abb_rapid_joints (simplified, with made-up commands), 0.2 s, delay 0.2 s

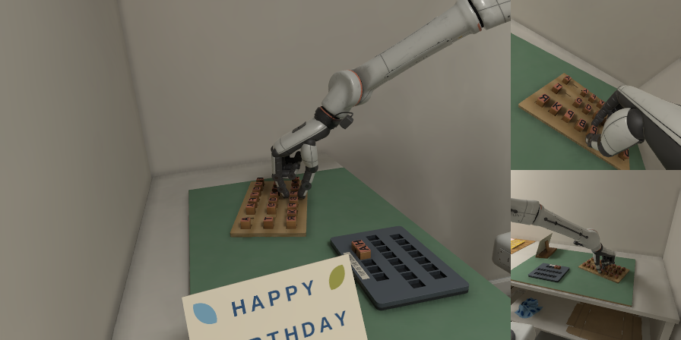R joints 42 12 108 19 27 -43, 564 -369 47, 4 -2 -100, 90 -43 4, 6, tips 22 48 177, 22 87 179, 9 62 105, -14 57 94, -30 56 85. Torso joints 410. Base. Camera 890 456 431, -25 -91 -34, -95 30 -9
MoveAbsJ [41.7,12.4,108.0,18.9,27.0,-43.3], v10, fine, tool0;
g_MoveTo 5.5;
Set_thumb [21.6,47.6,177.1];
Set_index [22.0,87.2,178.8];
Set_middle [8.9,61.6,105.5];
Set_ring [-14.3,56.9,93.8];
Set_little [-30.1,55.7,85.0];
Set_torso [409.9];
Set_base [0.0,0.0,0.0];

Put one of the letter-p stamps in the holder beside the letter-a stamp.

MoveAbsJ [41.4,10.8,107.2,15.5,29.5,-40.8], v100, fine, tool0;
g_MoveTo 0.0;
Set_thumb [23.6,66.3,170.5];
Set_index [25.2,68.6,172.4];
Set_middle [9.0,61.7,98.6];
Set_ring [-14.3,56.8,88.4];
Set_little [-29.4,56.7,79.3];
Set_base [0.0,-0.1,0.0];
